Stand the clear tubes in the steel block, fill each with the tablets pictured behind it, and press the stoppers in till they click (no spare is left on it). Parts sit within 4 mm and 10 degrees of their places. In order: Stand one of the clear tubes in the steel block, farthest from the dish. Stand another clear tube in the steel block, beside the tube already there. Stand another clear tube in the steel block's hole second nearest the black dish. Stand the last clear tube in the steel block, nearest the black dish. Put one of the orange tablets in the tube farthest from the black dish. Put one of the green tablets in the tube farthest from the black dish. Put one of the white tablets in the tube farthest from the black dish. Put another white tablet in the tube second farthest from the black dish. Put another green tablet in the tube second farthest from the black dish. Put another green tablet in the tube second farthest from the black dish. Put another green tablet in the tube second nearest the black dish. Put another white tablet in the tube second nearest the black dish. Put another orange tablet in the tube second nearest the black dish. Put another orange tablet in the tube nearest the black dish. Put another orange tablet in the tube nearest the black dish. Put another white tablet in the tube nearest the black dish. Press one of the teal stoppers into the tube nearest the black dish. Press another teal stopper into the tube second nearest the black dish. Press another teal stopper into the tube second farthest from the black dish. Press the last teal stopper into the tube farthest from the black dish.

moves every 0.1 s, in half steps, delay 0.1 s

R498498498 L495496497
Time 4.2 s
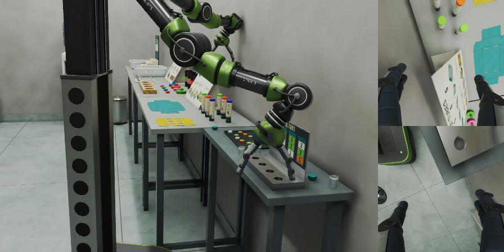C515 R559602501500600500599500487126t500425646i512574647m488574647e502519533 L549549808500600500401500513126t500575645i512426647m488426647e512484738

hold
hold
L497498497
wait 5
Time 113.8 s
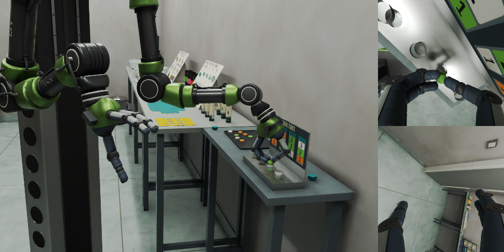C515 R475566432565554446542416466126t500425646i512574647m488574647e383550508 L572611543506600496585493447007t500513629i512490630m488489631e471555580

hold
Lt500498499i500501500m500502499
Lt500499500m500501500
Lt500501500i500499500m500499500
Lt500502500i500497500m500498500
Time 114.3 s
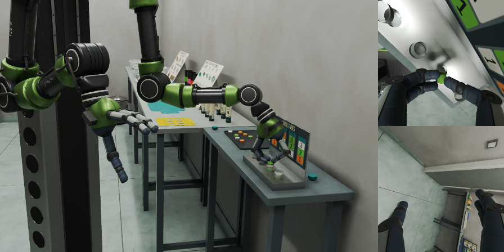C515 R475567432565554446542416466126t500425646i512574647m488574647e383551508 L572611543506600496585493447007t500514629i512490631m488488631e471555580

Lt500504500i500496500m500496500
L498498500t500510500i500489500m500490500
Lt500510500i500488500m500489500
hold
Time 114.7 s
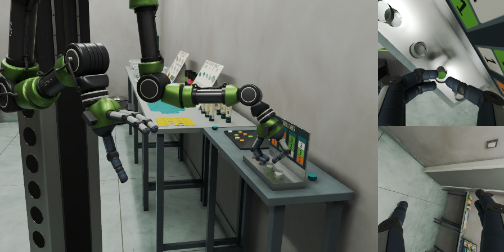C515 R475566432565554446542416466126t500425646i512574647m488574647e383551508 L572611543506600496585493447020t500520630i512483631m488482631e471555580

hold
hold
L498496500
L498488500
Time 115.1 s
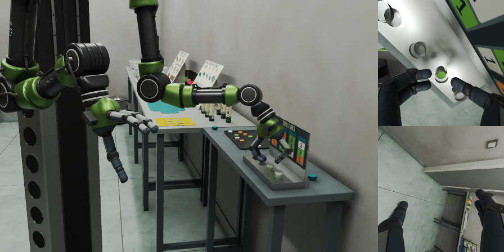C515 R475566432565554446542416466126t500425646i512574647m488574647e383551508 L572610543506600496585493447032t500525629i512476631m488476631e471555580

L497480505
L490478521500498498500
L483480543500494498500
L471488574500492498500
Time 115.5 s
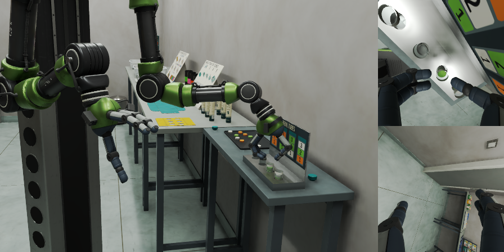C515 R475567432565554446542416466126t500425646i512574647m488574647e383550508 L571607545507600496585493448032t500525629i512476631m488476631e469555581

L462494598500490500500
L458500618500488500500
L456504626500486500500
L459506632500484498500
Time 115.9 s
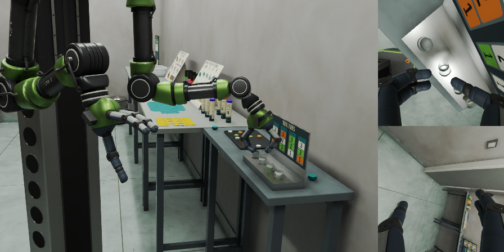C515 R475566432565554446542416466126t500425646i512574647m488574647e383550508 L565607563507600496588492454032t500525629i512476631m488476631e459556583

L463506633502484498500
L474506635502484500500
L484506634502486500500
L499506635502486502500
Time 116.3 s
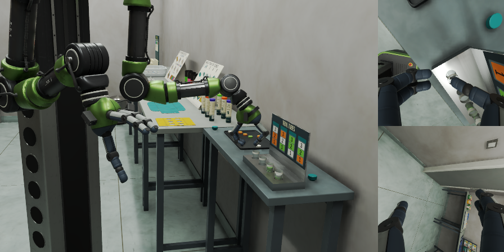C515 R475566432565554446542416466126t500425646i512574647m488574647e383551508 L560608586508600497592491462032t500525629i512476631m488476631e454555582

L511506637502484502500
L523508636502484502500
L529510635500484502500
L533510632500484502500
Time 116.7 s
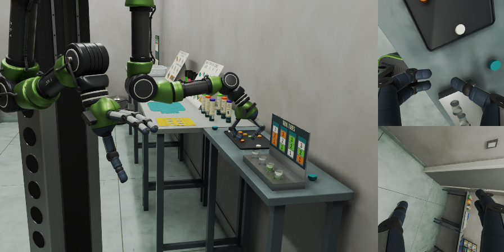C515 R475566432565554446542416466126t500425646i512574647m488574647e383551508 L563610609508600498595492471032t500525629i512476631m488476631e462556582

L533510634500484502500
L531510634502486502500
L529510633502486502500
L528506631502486500500
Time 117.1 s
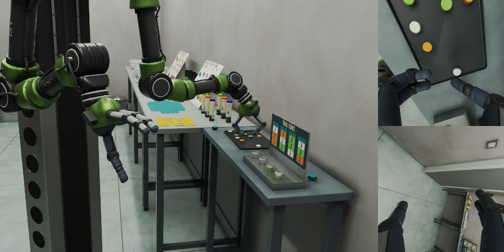C515 R475566432565554446542416466126t500425646i512574647m488574647e383551508 L568612632507600498598493479032t500525629i512476631m488476631e475555590

L528502627500486500500
L525500613502488500500
L522502593502490500500
L514512564
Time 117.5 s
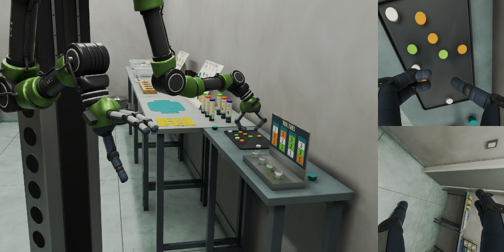C515 R475566432565554446542416466126t500425646i512574647m488574647e383551508 L573613652507600499599493486032t500525629i512476631m488476631e485551601

L508518539500496498500
L502516518
hold
hold
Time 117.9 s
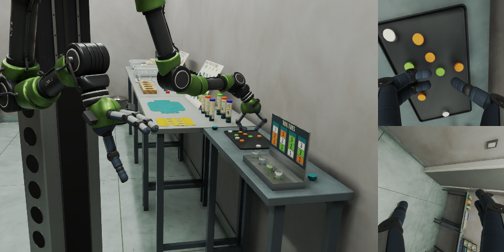C515 R475566432565554446542416466126t500425646i512574647m488574647e383551508 L574616657507600498599493488032t500525629i512476631m488476631e488550604

hold
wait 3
L498518498t500495500i500505500m500506500
L498536498502498502500
L498540498t500495500i500505500
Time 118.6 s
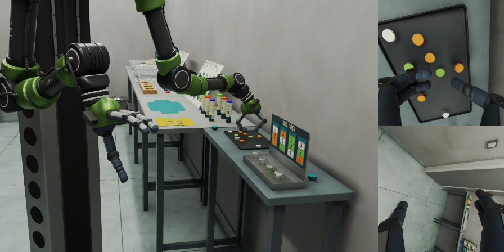C515 R475566432565554446542416466126t500425646i512574647m488574647e383551508 L574617657507600499599493488027t500523629i512478631m488478631e488550604

L498528498t500495500i500505500m500506499
Lt500495500i500505500m500506500
Lt500495500i500505500m500505500
Lt500495500i500505500m500505500
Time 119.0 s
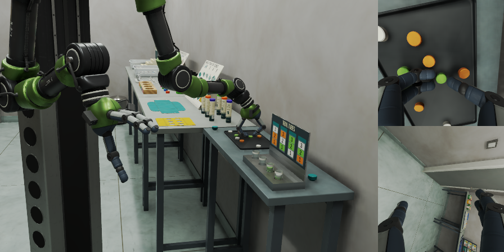C515 R475566432565554446542416466126t500425646i512574647m488574647e383551508 L574622657506600500599494489015t500517629i512484631m488485631e489550605

Lt500495500i500505500m500505500
Lt500495500i500505500m500503500
Lt500499499i500501499m500501499
Lt500498498i500502498m500502498
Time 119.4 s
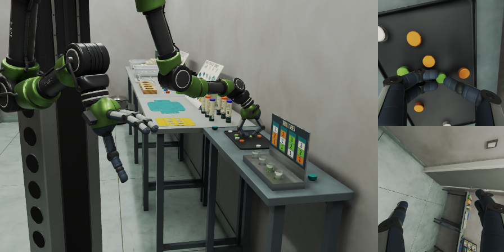C515 R475566432565554446542416466126t500425646i512574647m488574647e383551508 L574622657507600500599493489007t500512630i512488632m488489631e489550605

hold
L498494500m500501499
L497486497t500499499
L495476487500502500500
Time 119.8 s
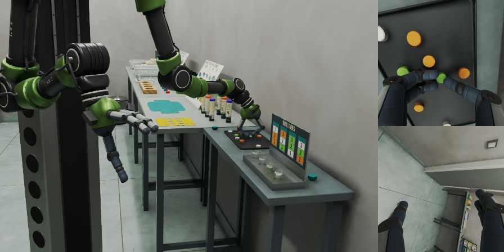C515 R475566432565554446542416466126t500425646i512574647m488574647e383551508 L574622657506600500599493489007t500513629i512488631m488489630e488550604

L491472467500504500500
L484472438500508500500
L478476409500512500500
L473480385500516502500
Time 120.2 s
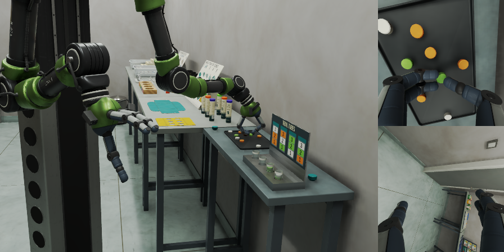C515 R475566432565554446542416466126t500425646i512574647m488574647e383551508 L573617651506600499599494486007t500513629i512488630m488489630e484552599

L472482371500516502500
L471480367500518500500t500498500
L471478367500516500500t500497499m500501500
L469474368500518498500i500502499m500502500
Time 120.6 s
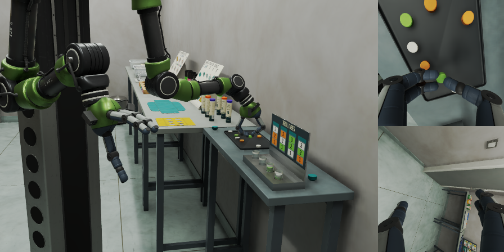C515 R475566432565554446542416466126t500425646i512574647m488574647e383551507 L569614629506600500597494476007t500513629i512488630m488489630e473555589

L467474368500516500500
L465476368500518498500m500502499
L467476368498518498500i500503499
L473478369498518498500t500497498
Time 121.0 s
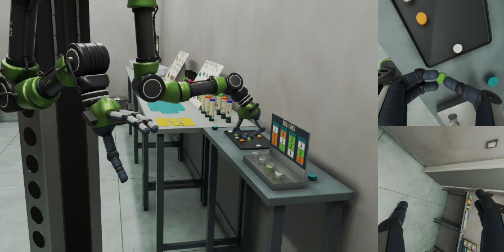C515 R475566432565554446542416466126t500425646i512574647m488574647e383551507 L564610607506600500594494467007t500513629i512488630m488489631e461556582

L483478367498516498500
L500482367498516498500
L512482366498516500500
L523482368498516500500
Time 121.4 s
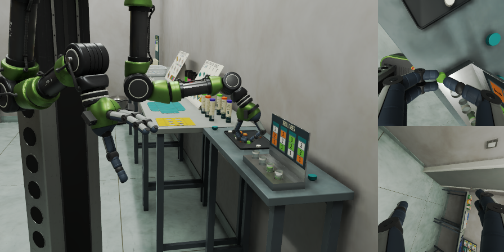C515 R475566432565554446542416466126t500425646i512574647m488574647e383551508 L561607584507600499590493458007t500513629i512488631m488489631e456555582

L525482372496514501500
L522484385496514501500
L516488402498512500500
L509496430
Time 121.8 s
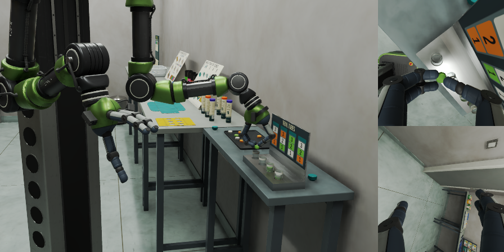C515 R475566432565554446542416466126t500425646i512574647m488574647e383551508 L566604563506600497586493450007t500513629i512488631m488489631e462556583

L506504454t500498499i500502499
L503506475498502500500
hold
Lm500501499
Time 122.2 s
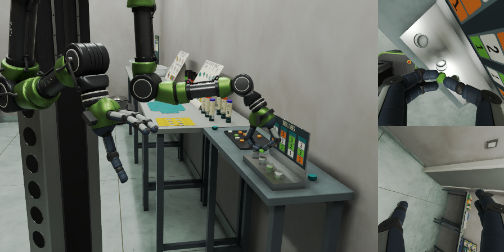C515 R475567432565554446542416466126t500425646i512574647m488574647e383551508 L567605555506600497585494448007t500513629i512488631m488489631e464556583

hold
hold
hold
hold
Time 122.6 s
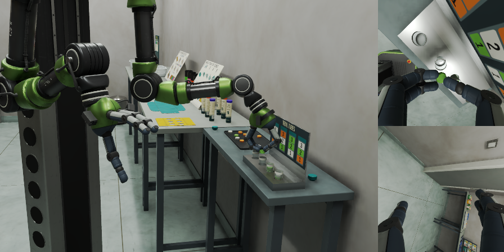C515 R475566432565554446542416466126t500425646i512574647m488574647e383551508 L567605555505600497585494448007t500513629i512488631m488489631e464556583

L503508512500500498500
L508518519
L509526523
L508526517
L504520509
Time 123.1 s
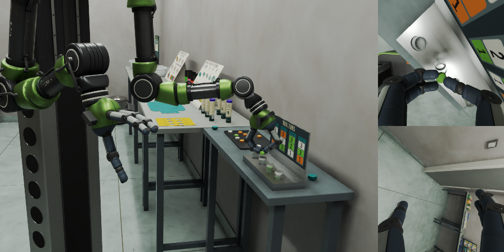C515 R475566432565554446542416466126t500425646i512574647m488574647e383551508 L568608557506600496585493448007t500513629i512488631m488489631e465556583

L501516504
hold
L498504500
hold
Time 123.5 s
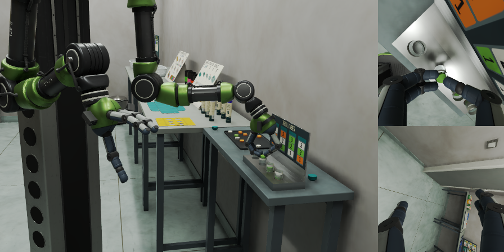C515 R475566432565554446542416466126t500425646i512574647m488574647e383551508 L569611558506600496585493448007t500513629i512488631m488489631e465556583

hold
Lt500499500i500501500m500501500
Lt500501500i500501500m500501500
Lt500502500i500498500m500498500
Lt500503500i500497500m500497500
